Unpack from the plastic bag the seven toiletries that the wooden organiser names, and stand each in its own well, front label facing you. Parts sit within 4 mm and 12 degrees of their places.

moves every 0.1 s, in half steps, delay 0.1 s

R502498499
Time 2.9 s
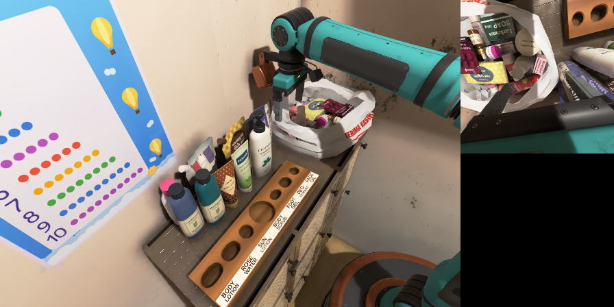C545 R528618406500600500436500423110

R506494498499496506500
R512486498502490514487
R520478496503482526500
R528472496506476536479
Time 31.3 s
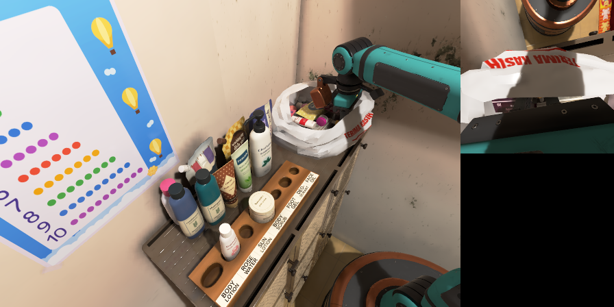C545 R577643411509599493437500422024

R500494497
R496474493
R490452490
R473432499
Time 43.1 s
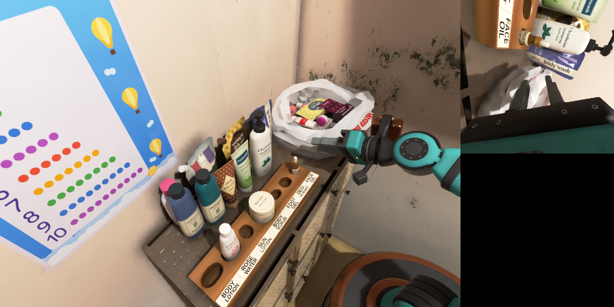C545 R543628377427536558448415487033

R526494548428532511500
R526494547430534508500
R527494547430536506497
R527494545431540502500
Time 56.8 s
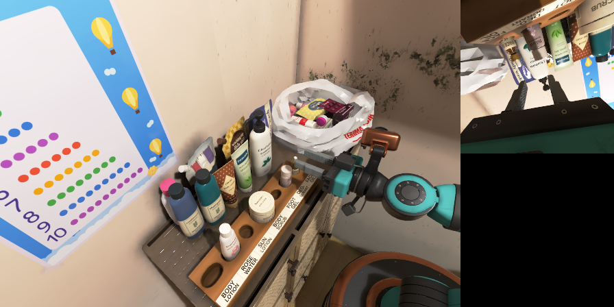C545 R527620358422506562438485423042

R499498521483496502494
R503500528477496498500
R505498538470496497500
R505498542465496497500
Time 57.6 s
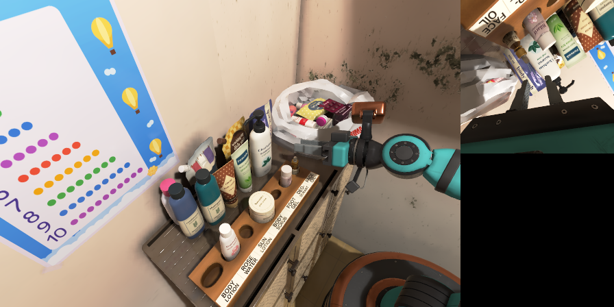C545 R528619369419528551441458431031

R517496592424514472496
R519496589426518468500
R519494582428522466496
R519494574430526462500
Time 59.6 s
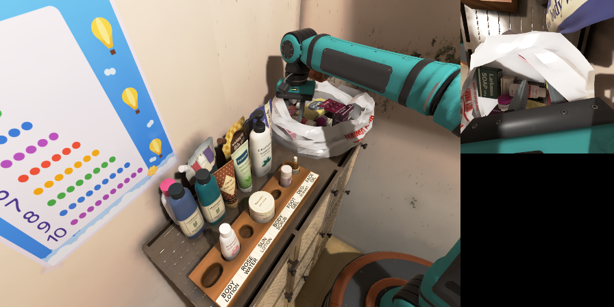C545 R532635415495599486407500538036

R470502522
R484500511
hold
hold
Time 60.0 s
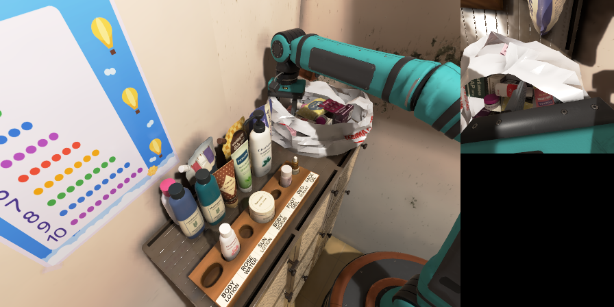C545 R527636420495599486407501538044

hold
hold
R501514498500498500500
R503528499499496502500
R503538499
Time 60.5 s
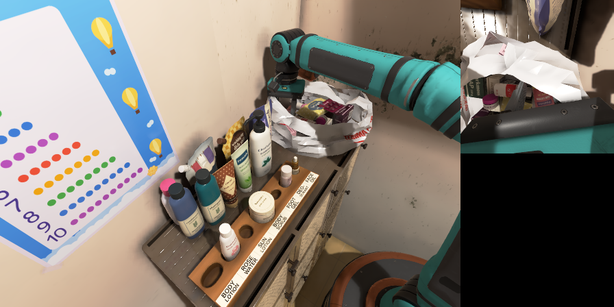C545 R527636420495599486407501537044

R503536499
R501524498
R501512498502500501460
R501502496503500499460
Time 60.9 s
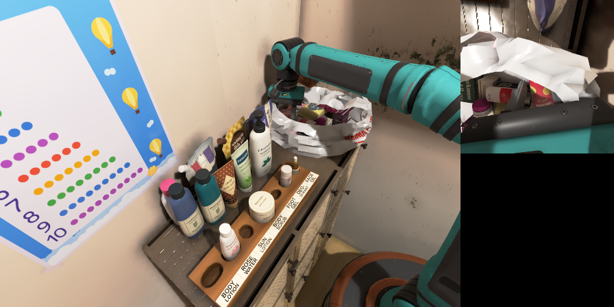C545 R527642420494599485407500536044

R501498496501500498463
R501498498500500500500
R501496498
R504480499
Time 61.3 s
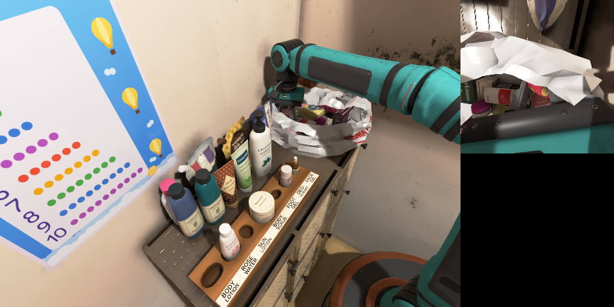C545 R527643420495599486407500536035

R512460502
R531442502
R549438499
R566444486505510497500
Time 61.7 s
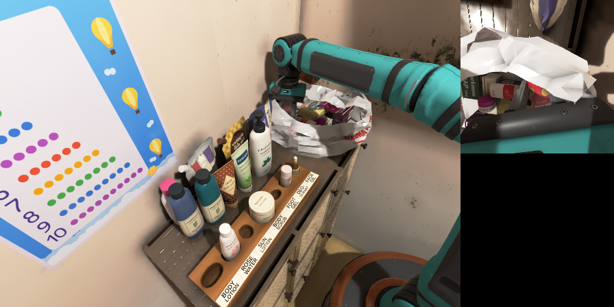C545 R529638421494599486407500536035

R574452472511522493500
R574450461518532489500
R564442459523534486500
R546430473530534480500
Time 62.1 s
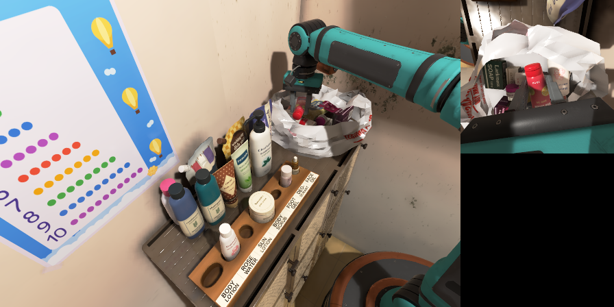C545 R541629417496600491411500546035

R530420487534532478500
R517426496531526478500
R510440500524518483500
R507464498514510490500
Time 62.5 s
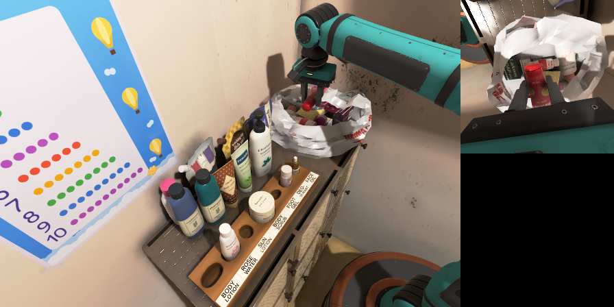C545 R547617414508599509421500562035

hold
R502492498502502498500
hold
hold
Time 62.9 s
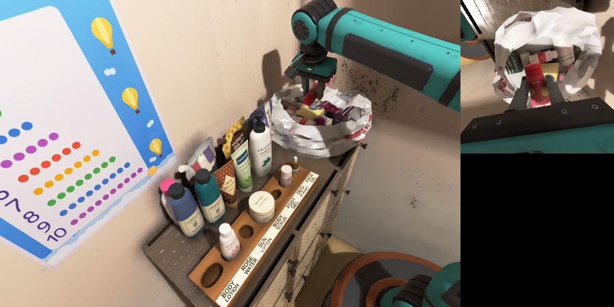C545 R548613414513598515424500565035

hold
R492496486504490508500
R481492472508478516500
R467486454514462525500
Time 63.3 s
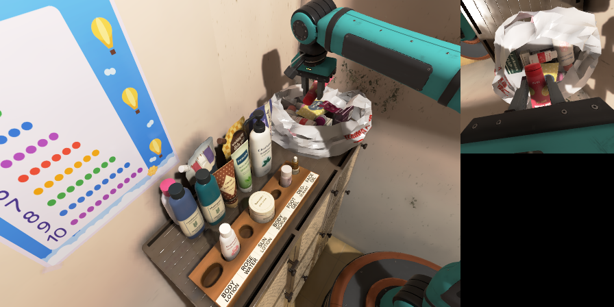C545 R547613414512598515424499565035

R457484440520450535500
R450484433524442539500
R447484428529438542500
R444484426534438543500
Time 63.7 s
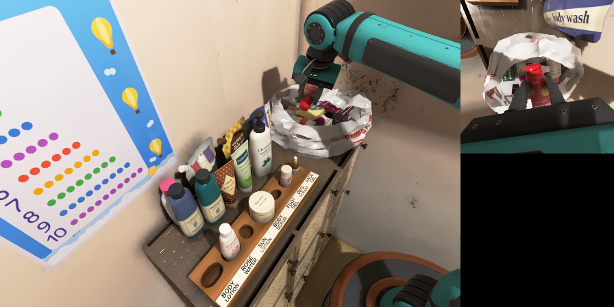C545 R541611405490596525411480542035

R441486424539440546500
R441486422543444545500
R441486419549446544500
R442488416553450543500
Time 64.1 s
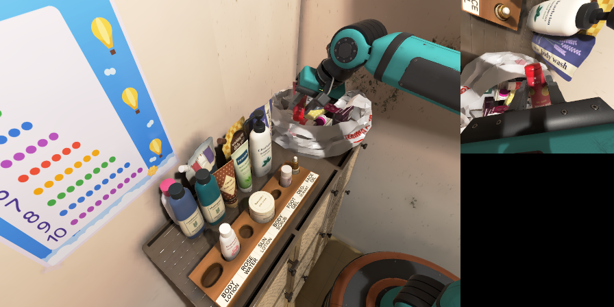C545 R530609393456583534412453502035

R440490410558452542500
R439490403562458542500
R436492397564462542500
R434496388563466540500
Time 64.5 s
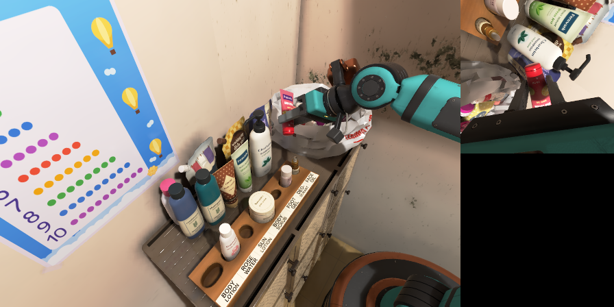C545 R520608378428557541430440461035

R434500384560470535500
R443504395549480528500
R454504412540488521500
R462506428534492515500
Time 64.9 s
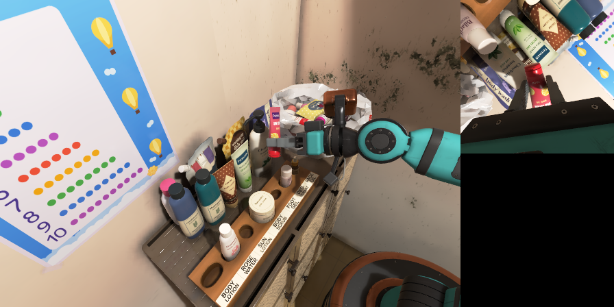C545 R508608360412525541452448430035

R464504433531494512500
R470502444526496509500
R474502453520500505500
R481502460516502504500
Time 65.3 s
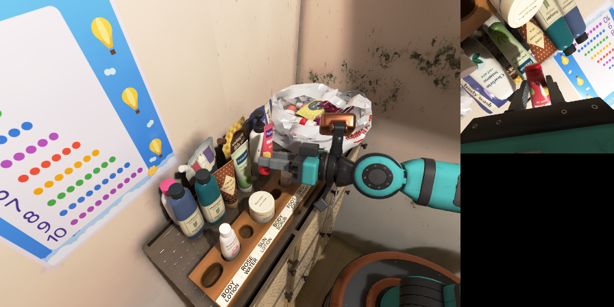C545 R502609349410511542458458420035

R482504464515502502500
R481504464515504502500
R477506455522506498500
R468512443527512494500
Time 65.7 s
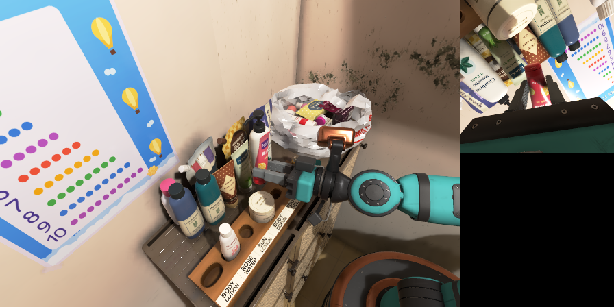C545 R499610343410505544457466416035

R463522434531516486500
R460534429531520479500
R462546431529520475500
R466562436524518473500
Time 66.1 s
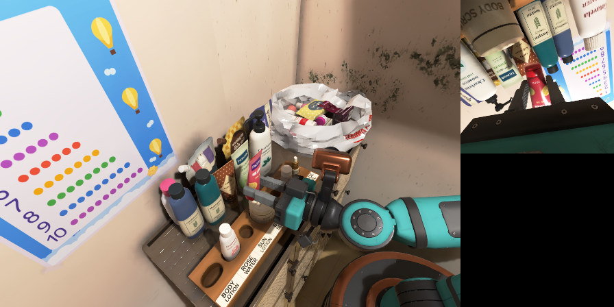C545 R493613333415502553448483416035

R473570448517512479500
R482574466509506487500
R491568482
R498554492
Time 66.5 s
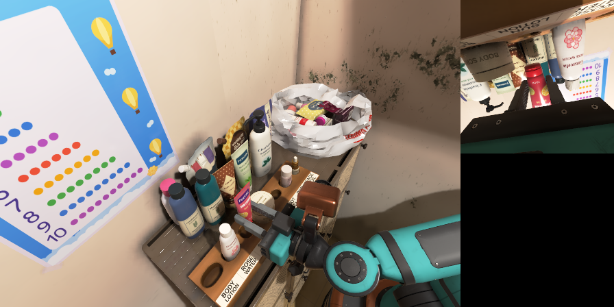C545 R488625323420506560440500420035

R501544497
R502536499
R502534499
R502536499
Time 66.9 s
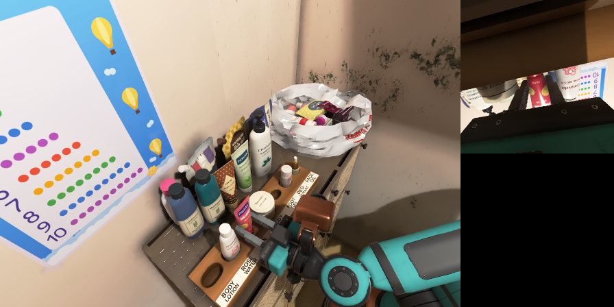C545 R487634323420507560440501420035

R502532499
R502520499
hold
hold
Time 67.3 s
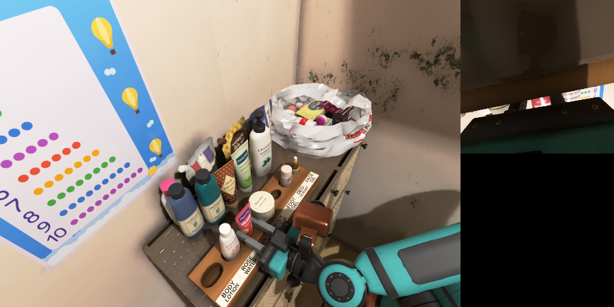C545 R487639323420507560440501420035

hold
R502500499500500500510
R502500499500500500507
hold
hold
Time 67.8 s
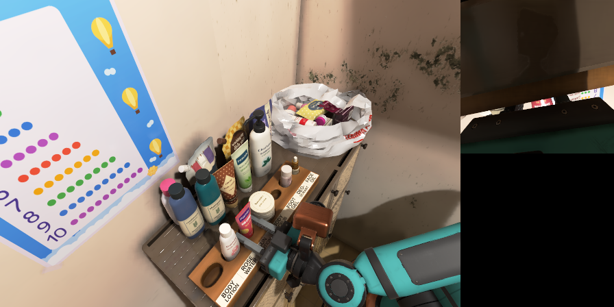C545 R487640323420507560440500420044

R511498490
R530496476
R548478467
R560448468499498503500
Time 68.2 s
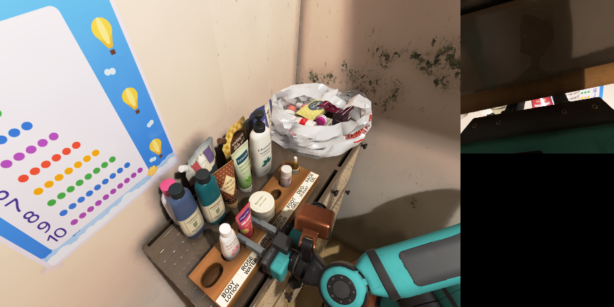C545 R489640321421507560440501420042

R556426492498496505500
R549424531497492508500
R540434563496488511500
R533448573497484508500
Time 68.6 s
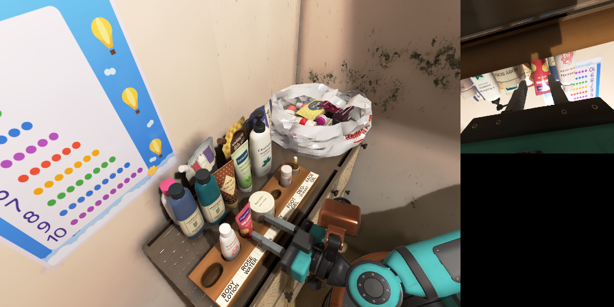C545 R498630320419505559441498419042

R527462569498482505497
R526472567497482499500
R527480569498484494500
R529484575498488488500
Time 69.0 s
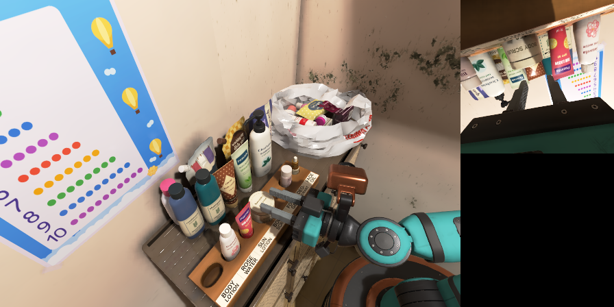C545 R503622332413503550450495414039

R530488579497492484500
R530488585494496481500
R533492590491498478497
R535496596490500474500
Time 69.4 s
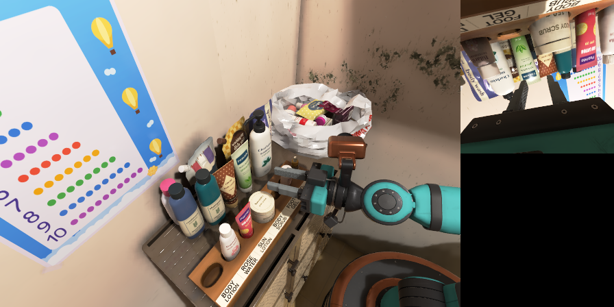C545 R508620345411512544455497411039

R539500605487502468500
R543502615484504465500
R548502626479506460500
R554504632473508453496
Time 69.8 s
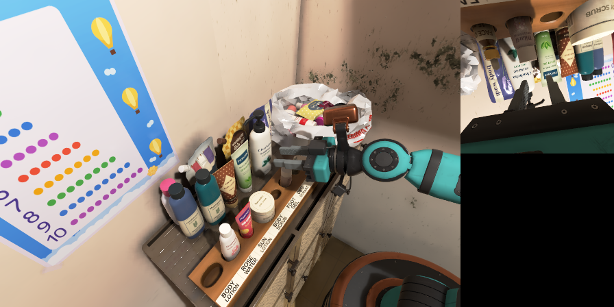C545 R514619362414529542456498410036

R557502634468508449500
R558502632462508444500
R558502626460508442500
R557502616458508438497
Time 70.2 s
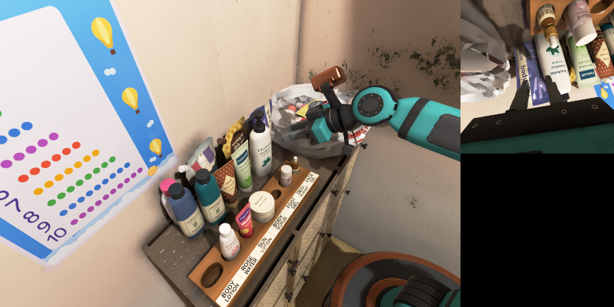C545 R523620384428559536452495412032

R554500605457510438500
R552498594455510437500
R551494590456512436500
R551490590459516437500
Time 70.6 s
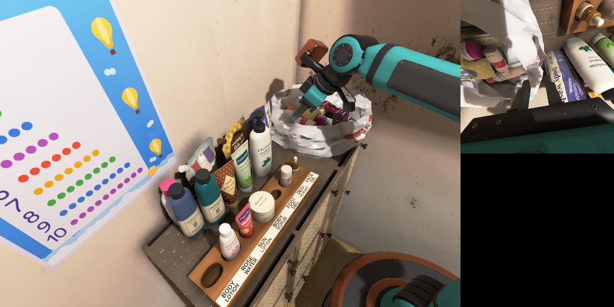C545 R532620402456587520446491416029

R545508585467516445500
R534538572475514460500
R514564550485508474500
R495578533
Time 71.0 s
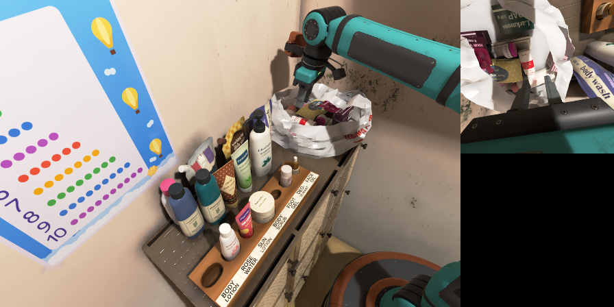C545 R540621417486599502436493423029

R479568525
R474550523
R477528517
hold
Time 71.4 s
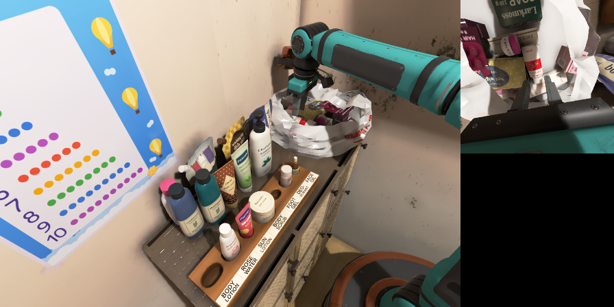C545 R538633423492600499435494425029

hold
hold
R497512498
R497526498501500498500
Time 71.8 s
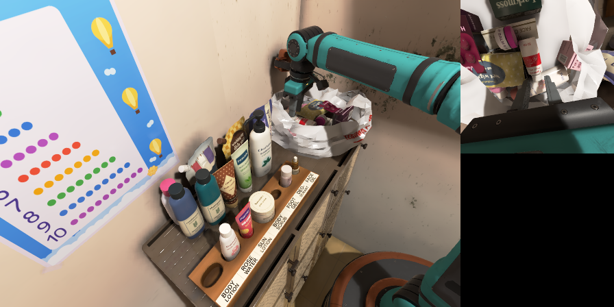C545 R537635424492600499435494425029

R497536498
R500534497
R500524497
hold
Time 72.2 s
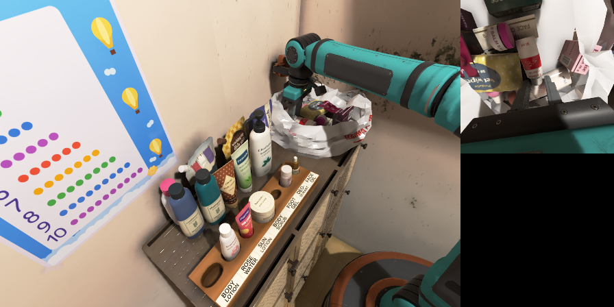C545 R536641424493600499435495424029

R501502498
hold
R502498497501500498471
hold
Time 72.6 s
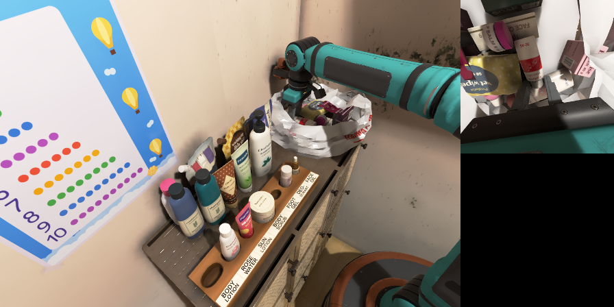C545 R536642424493600499435495424029

hold
hold
R501484496
R499464492
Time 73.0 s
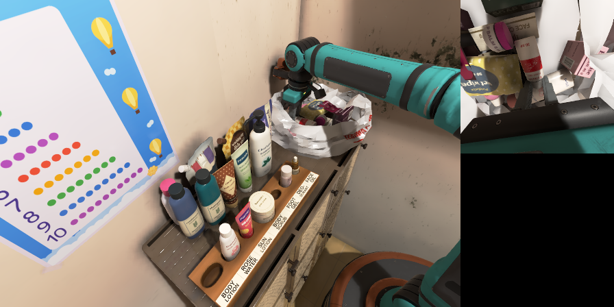C545 R536642424494600500435496424021

R504436485
R510412480
R517408478
R516418479
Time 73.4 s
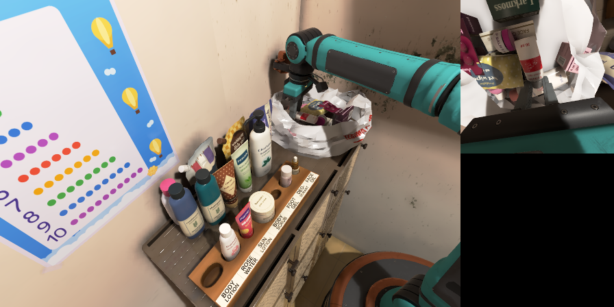C545 R537634422494600500435496424021

R512442484
R507466490
hold
hold
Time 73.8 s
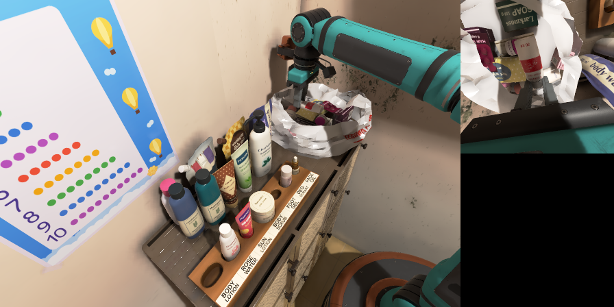C545 R539623420494600500435496424021

hold
R499480484507498510500
R499460469517496521500
R498434447529492535500
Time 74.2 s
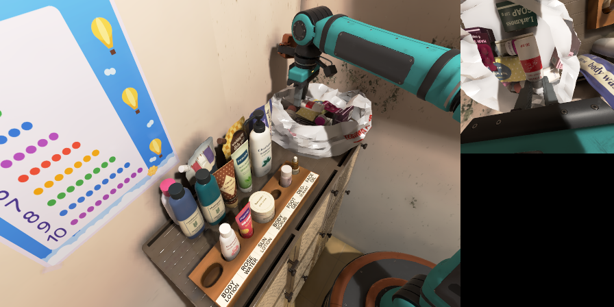C545 R539621419491600501435495424021

R495422433540490546500
R488418425546488553500
R484420421551488559500
R482426419554490561500
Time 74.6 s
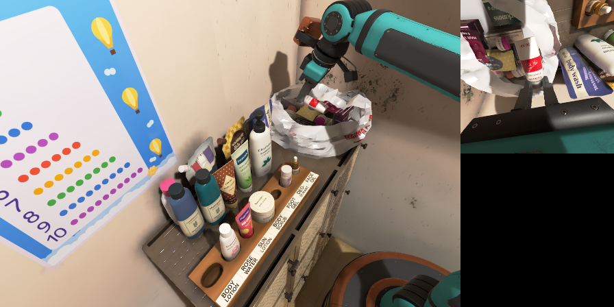C545 R537609408465591522441497419021

R481434418555492560500
R477442415554494562500
R475452413553496563500
R473462412550500560500
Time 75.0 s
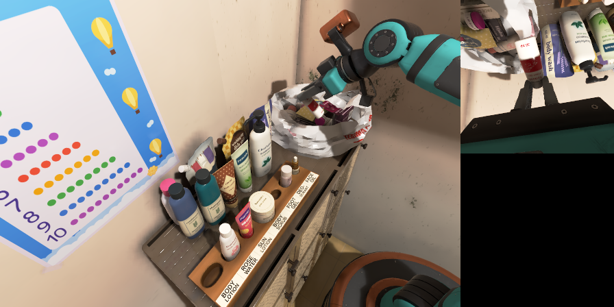C545 R533598394436562544445503416021

R474472409547502557500
R470484400538500553500
R465496393530498548500
R462508394524496542500
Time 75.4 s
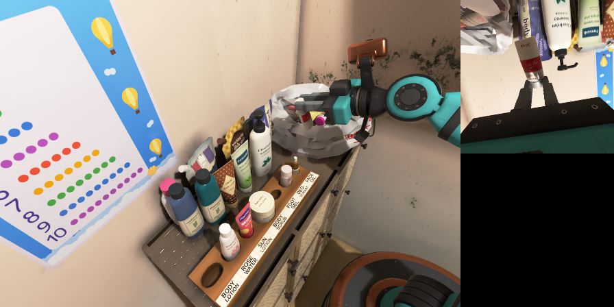C545 R528593378421525556443507418021

R462514399519496535500
R459518406512498532500
R457524414508502527500
R453534425505504522500
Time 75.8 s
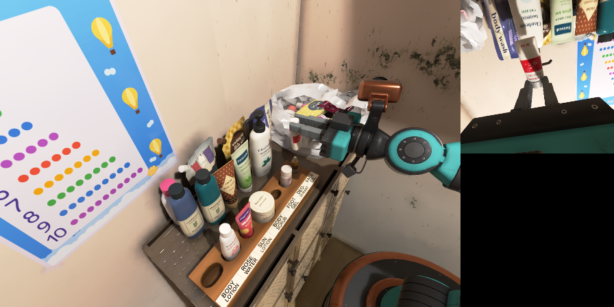C545 R522596362418501557443503418021

R448550436501508513500
R446564446499510507500
R451576459496510502500
R462582470
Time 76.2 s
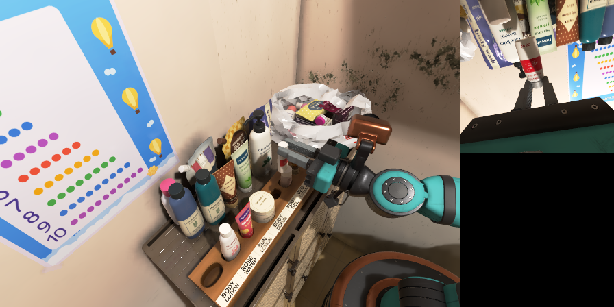C545 R513605351422494562438499421021

R476580481499502498500
R488572491
R495558496
R497544499
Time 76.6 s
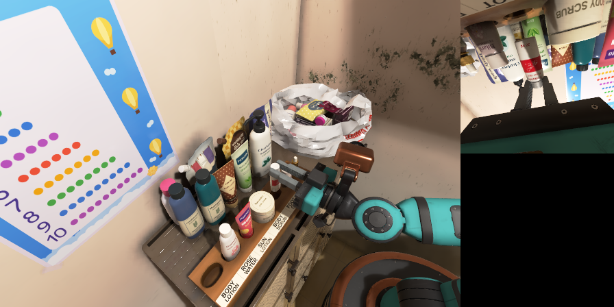C545 R509618348423495563437499422021

R499538498
R499536498
R500536500
R500534500
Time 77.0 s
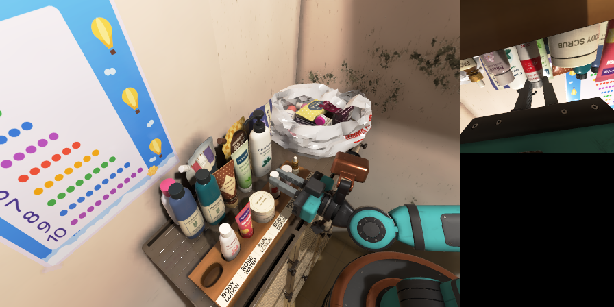C545 R509625348423495563437499422021

hold
hold
hold
hold
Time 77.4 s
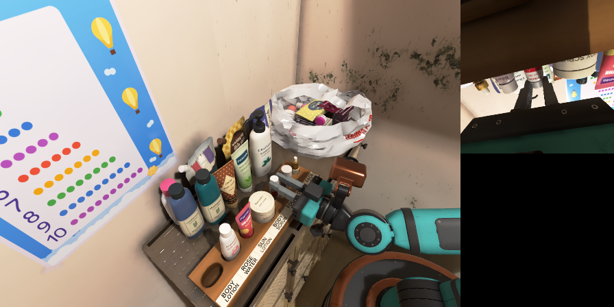C545 R509629348423495563437499422021

R502498499500500500515
hold
hold
hold
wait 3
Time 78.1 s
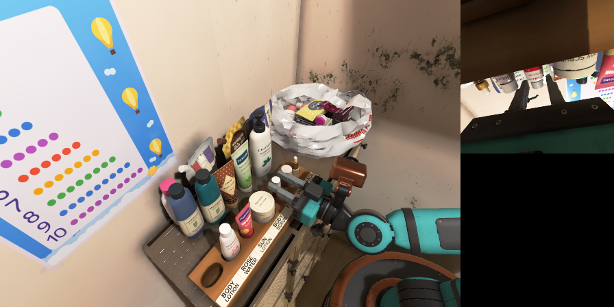C545 R509629348423495563437499422036

hold
R506500494
R522502481
R539492467
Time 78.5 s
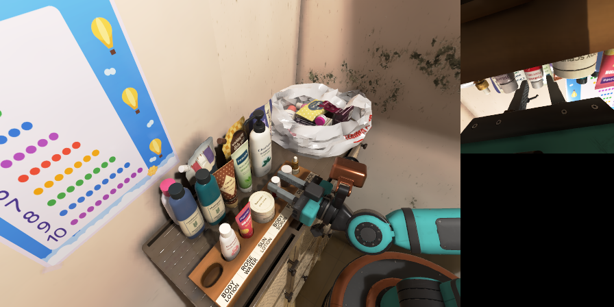C545 R509629348423495563437499422036

R551470460
R551448472496500502500
R540438506489496509500
R526438538479492512500
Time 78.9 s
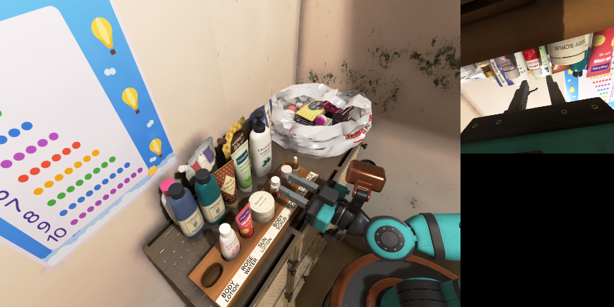C545 R517625343423495563437499423036

R515452556471488514500
R510466553469488510497
R510482546469490505500
R507490539473494500500
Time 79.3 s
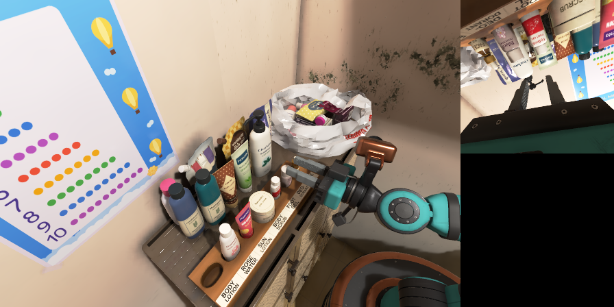C545 R520616350419498559442483420033

R504494533477496498500
R503494531479496498500
R506498539475498498500
R509500546470500496500
